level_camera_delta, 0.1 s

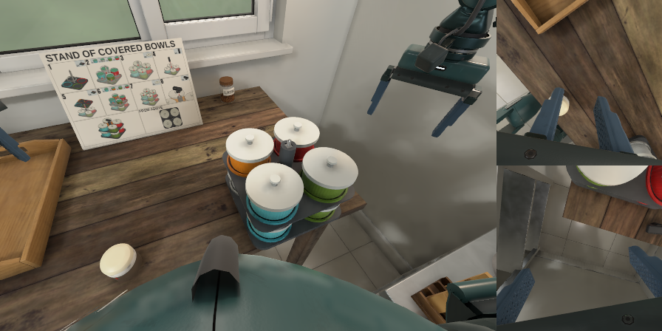R 315 239 348, 0 100 0, -78 0 62, 110. L -395 240 223, 5 100 -2, 38 -1 92, 36. Base. Camera 486, 0 74 67, 100 0 0

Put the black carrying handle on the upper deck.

R500500500 L449499494502500505500 B500500500
